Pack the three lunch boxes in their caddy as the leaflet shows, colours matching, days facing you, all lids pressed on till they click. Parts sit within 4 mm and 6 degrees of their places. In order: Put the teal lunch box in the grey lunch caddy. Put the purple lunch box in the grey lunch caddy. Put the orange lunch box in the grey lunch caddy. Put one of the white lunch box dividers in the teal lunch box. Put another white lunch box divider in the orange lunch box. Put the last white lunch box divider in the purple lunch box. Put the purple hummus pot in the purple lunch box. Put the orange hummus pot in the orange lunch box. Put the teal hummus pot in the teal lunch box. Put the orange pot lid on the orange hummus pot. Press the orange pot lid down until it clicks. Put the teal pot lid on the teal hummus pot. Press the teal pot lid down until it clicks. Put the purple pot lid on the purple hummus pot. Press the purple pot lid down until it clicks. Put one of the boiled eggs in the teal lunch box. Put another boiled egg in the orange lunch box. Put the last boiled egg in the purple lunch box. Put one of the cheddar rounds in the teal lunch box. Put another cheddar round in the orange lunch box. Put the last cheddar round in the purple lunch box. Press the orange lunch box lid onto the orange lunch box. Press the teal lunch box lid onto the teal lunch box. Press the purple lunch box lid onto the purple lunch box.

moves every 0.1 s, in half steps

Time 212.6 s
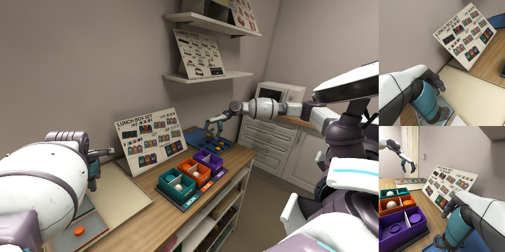C524 R544624495483590460401484506032t522522653i521594655m508554593e687568488 L417617374500600500542500409043t522474653i534410655m509410654e469555245

R540516615e494512501
R540520615e485512505
R540520615e477510508
R539524609e475512507
R537518604e469510509
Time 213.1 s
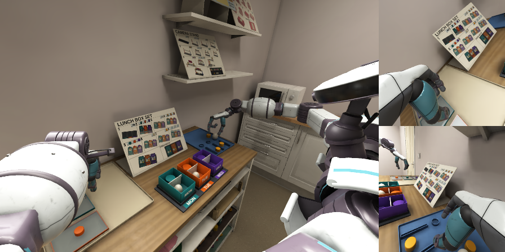C524 R554629526482589459402483505032t522522653i521594655m508554593e682572490 L417617374500600500542500409043t522474653i534410655m509410654e469555245

R533518590
R525514571
R517520550
R509526531
R505524515
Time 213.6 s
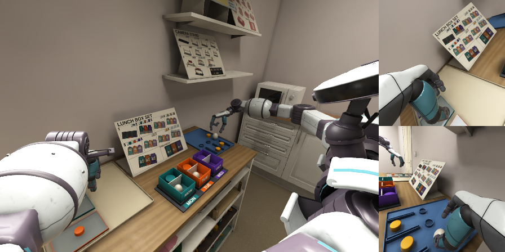C524 R560633543482589459402483505032t522522653i521594655m508554593e675575491 L417617374500600500542500409043t522474653i534410655m509410654e469555245

R502512504
hold
hold
hold
R498522500
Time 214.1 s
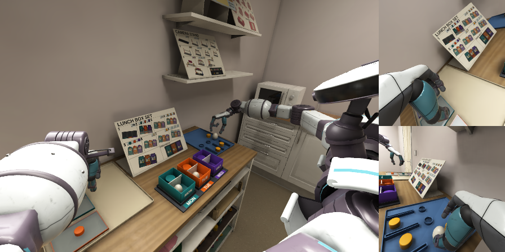C524 R560635544483590459402483505032t522522653i521594655m508554593e675576491 L417617374500600500542500409043t522474653i534410655m509410654e469555245

R498542498500502500500e496510502
R500548498e496510502
R500536500
R500520500500500500500
hold
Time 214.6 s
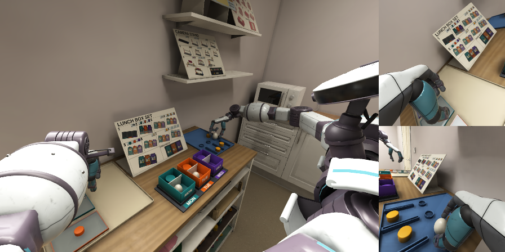C524 R560645543482590459402483506032t522522653i521594655m508554593e673579491 L417617374500600500542500409043t522474653i534410655m509410654e469555245

hold
Rt500503500i500498500
Rt500506500i501494500
Rt500509500i501491500
Rt500510500i501489500
Rt500501500i500498500
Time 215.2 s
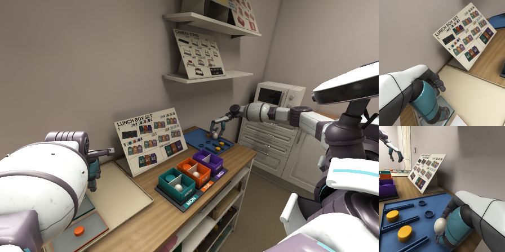C524 R560645543482590459402483506021t522529654i523586655m508554593e673579491 L417617374500600500542500409043t522474653i534410655m509410654e469555245

Rt500503499i500497499m500500498
Rt501506498i501494498m500499496
hold
Rt500509499i501492499m500500496
Rm500500496
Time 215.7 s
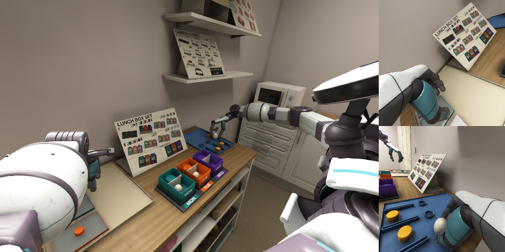C524 R560645543482590459402483506020t522529653i523585654m509553589e673579491 L417617374500600500542500409043t522474653i534410655m509410654e469555245

Rt500508499m500500496
Rm500500496
hold
R500498500m500500496
R500480500
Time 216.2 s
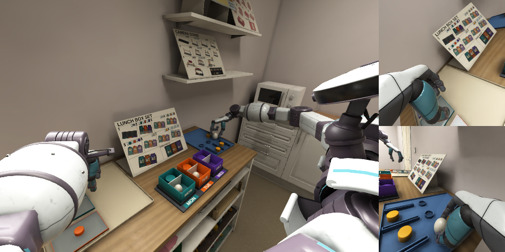C524 R560644543483590459402483506019t521530653i523585655m509554582e673579491 L417617374500600500542500409043t522474653i534410655m509410654e469555245

R498460496t501508498m500501497
R496456481
R492464463
R485470436m500501499
R479470413e548478487
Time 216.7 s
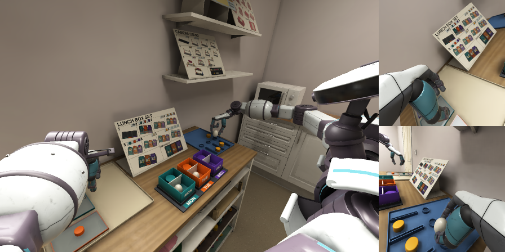C524 R559635536483590460402484506020t521530653i523585655m509555579e679575490 L417617374500600500542500409043t522474653i534410655m509410654e469555245

R475468395e550476485
R474466385e544480486
R474468381e540484486
R474472381e533486487
R472478382e525490491
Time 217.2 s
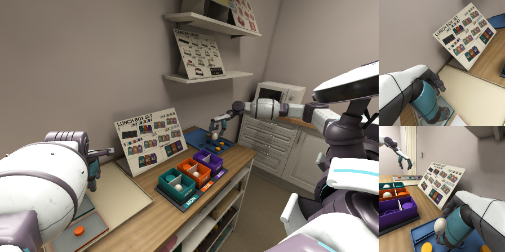C524 R552627505483590460401484506020t521530653i523585655m509556579e690570487 L417617374500600500542500409043t522474653i534410655m509410654e469555245

R472484380e513490495
R472488380498500500500
R472488380
R473496378
R473500378e489494505
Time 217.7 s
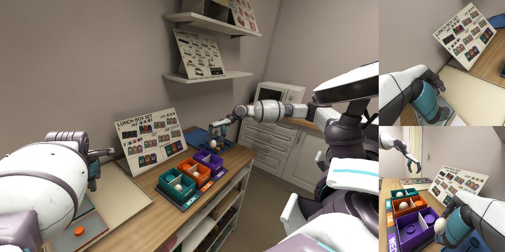C524 R545625473483590460401484506020t521530653i523585655m509556579e692568486 L417617374500600500542500409043t522474653i534410655m509410654e469555245

R474502387e481490508
R476502401e477490510
R482504422e481496508
R486506442e483500506
R494524465e487504505
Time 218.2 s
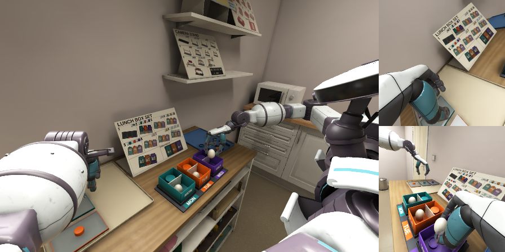C524 R540626449483590460401484506020t521530653i523586655m509556579e686566488 L417617374500600500542500409043t522474653i534410655m509410654e469554245

R498542482e487508505
R499548494
R498544500
R500528500
hold
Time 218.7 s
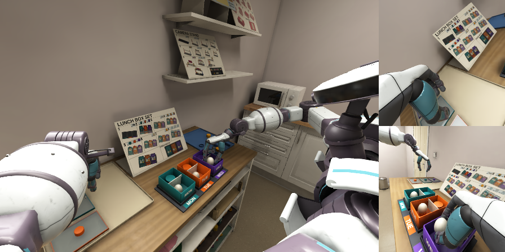C524 R540636447483590459401484506020t521530653i522585655m509556579e684569489 L417617374500600500542500409043t522474653i534410655m509410654e469555245

hold
hold
R500514502
R500528502
R500534500
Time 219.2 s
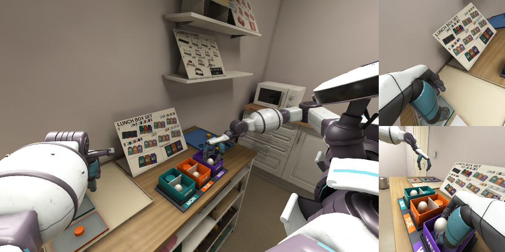C524 R540639447483590460401484506020t521530653i522585655m509556579e683570489 L417617374500600500542500409043t522474653i534410655m509410654e469555245

R500528500
R500518500
hold
hold
Rt502506499i501494498
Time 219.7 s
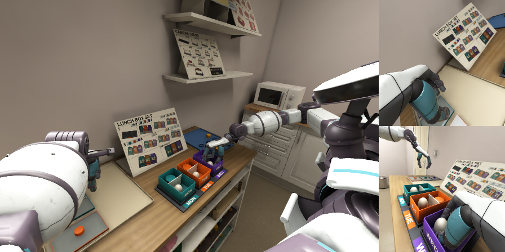C524 R540643447483590460401484506020t521530653i522585655m509556579e683571490 L417617374500600500542500409043t522474653i534410655m509410654e469555245

Rt500502500i500498500
Rt499500500i500501500
Rt500499500
Ri500501500
Rt500499500i500502500
Rt500498500
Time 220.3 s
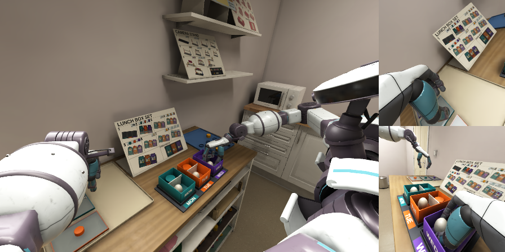C524 R540643447483590460401484506022t521528653i523586655m509556579e683571490 L417617374500600500542500409043t522474653i534410655m509410654e469555245

Ri499503500
Rt500498500i499504500
Rt500497500
hold
R500498500t501497499i499505500
R500496500t501497500
R500492500i499506501
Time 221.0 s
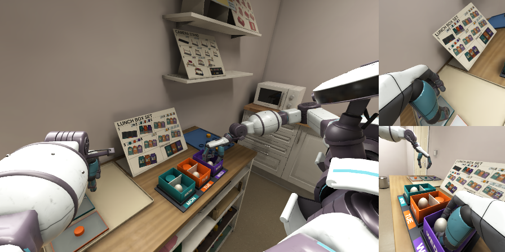C524 R540643447483590459401484506023t521528652i522587654m509556579e683571490 L417617374500600500542500409043t522474653i534410655m509410654e469555245

R500490502t501496501
R500488500t502497500
R500484500t502497500
R500466500e506484499
R500446500t502498500e510480497
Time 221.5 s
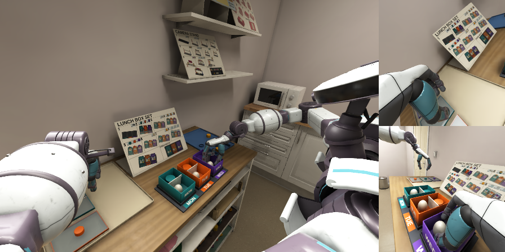C524 R540638447483590460401484506028t521525653i522591655m509556579e684570489 L417618374500600500542500409043t522474653i534410655m509410654e469555245

R502438500t501500500e510478497
R504446504i500502499e512480497
R510462521502502498500t499500500i500500499m500499506
R514474542506504497500m500498509
R529490567513508493500i500499500m500498509
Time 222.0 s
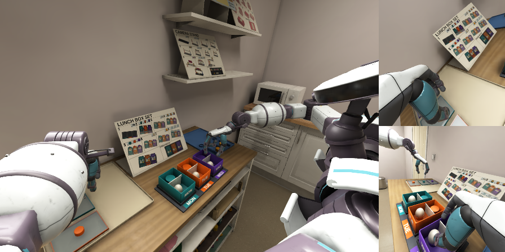C524 R542626451483591462401485508028t522525653i522592655m509554584e688565488 L417617374500600500542500409043t522474653i534410655m509410654e469555245

R539492591517510490500i500499500m500500507
R545494605519512488500m500501505
R547498611519514488500t500500501e538488484
R547504611519512488500
R545510611520512486500
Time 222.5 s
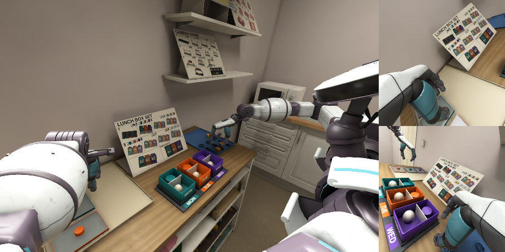C524 R553625479489597479402492516028t522524653i522592655m509554592e698563484 L417617374500600500542500409043t522474653i534410655m509410654e469554245

R546520613522512484500
R544522613522514486500
R543526607520512486500m500500501e504496498
R542530599520512486500
R533526584517510488500
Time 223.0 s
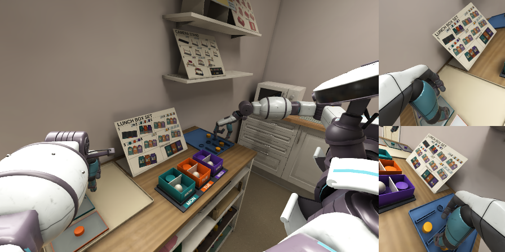C524 R565632509499600497404500527028t522525654i522592655m509554593e701564482 L417618374500600500542500409043t522474653i534410655m509410654e469555245

R525524565513508491500
R516526542509504495500
R510530523506502497500
R503522508
hold
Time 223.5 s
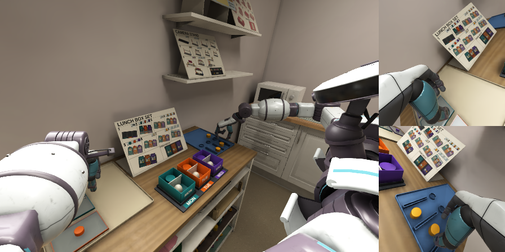C524 R569639520504600503405503531028t522525654i522592655m509554593e700565483 L417617374500600500542500409043t522474653i534410655m509410654e469555245

hold
hold
R500518500
R500538500500500498500
R500544500
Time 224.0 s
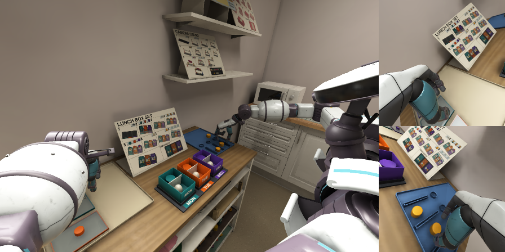C524 R569642520505600504405503531028t522525654i522592655m509554593e700566483 L417617374500600500542500409043t522474653i534410655m509410654e469555245

R500536500
R500520498
R500508498
hold
Rt500502500i500498500
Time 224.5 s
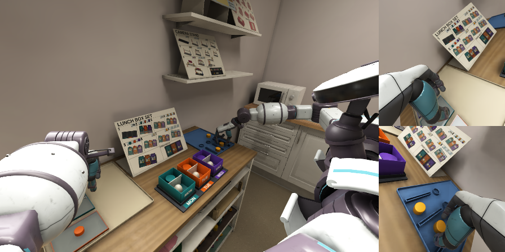C524 R569647520505600504405504531028t522525654i522592655m509554593e699567483 L417617374500600500542500409043t522474653i534410655m509410654e469555245

Rt500506500i501495500
Rt500509499i501492500
Rt499511499i501490500
Rt500510500i501489500
Rt500501500i500498500m500500499
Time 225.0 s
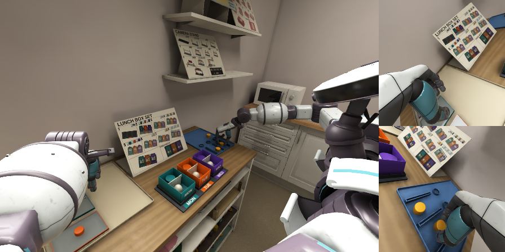C524 R569647520505600504405504531014t521534653i523583655m509554593e699567483 L417617374500600500542500409043t522474653i534410655m509410654e469555245

Rt501502499i501497499m500500496
hold
Rt501508499i501493499m500500496
Rm500500496
hold
